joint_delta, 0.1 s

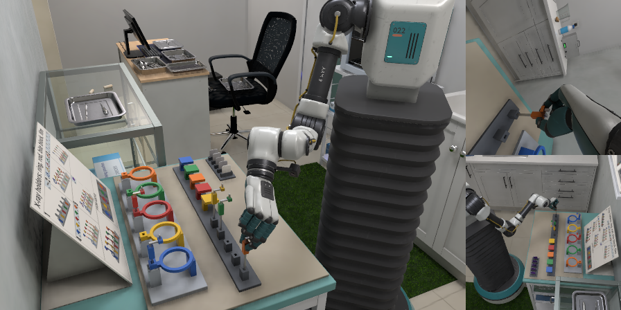R joints 19 7 96 12 -65 -49, 594 -274 119, 37 -40 -84, 77 64 4, 0, tips 15 36 124, 16 59 125, 7 44 70, -10 40 62, -21 39 56. Torso joints 448. Base. Camera 1221 -101 686, -84 -27 -48, -30 95 -1

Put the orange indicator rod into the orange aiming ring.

R502500499499497503499t501511496i501489496m500500498r500500498l501500498 B500500500
